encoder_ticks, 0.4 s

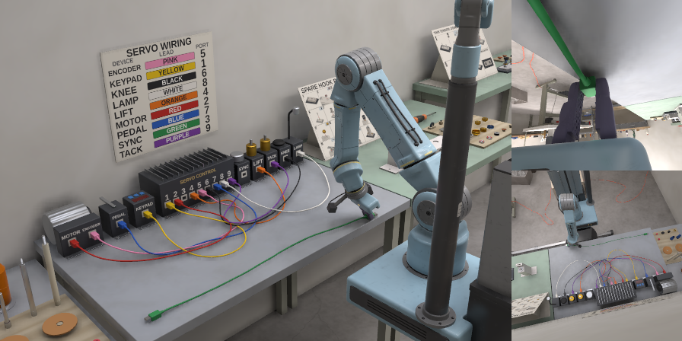R joints -3 38 -11 138 -69 24 155, 380 -116 820, -11 -41 -91, 96 -27 0, 16. Torso joints 500. Base. Camera -606 1180 1705, 69 -59 -41, -66 -75 -3
2017,2475,1925,3613,1266,2318,3816,16,500,0,0,2048

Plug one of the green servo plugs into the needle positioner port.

2037,2373,1997,3570,1289,2403,3547,0,500,0,0,2048
